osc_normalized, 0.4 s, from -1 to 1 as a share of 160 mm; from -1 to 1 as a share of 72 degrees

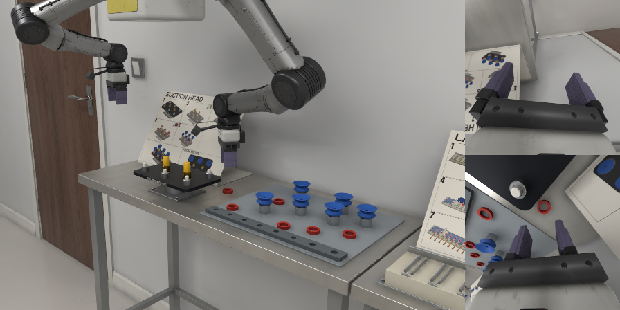R 205 -67 100, 0 0 -100, 34 94 0, 43. L 25 475 231, 0 0 -100, 0 100 0, 94. Base. Camera -477 -1253 489, 49 83 -26, 86 -50 1

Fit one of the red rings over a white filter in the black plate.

[0.028, -0.004, -0.155, -0.001, 0.001, 0.020, 0.07, 0.000, 0.000, 0.000, 0.000, 0.000, 0.000, -1.00, 0.000, 0.000, 0.000]
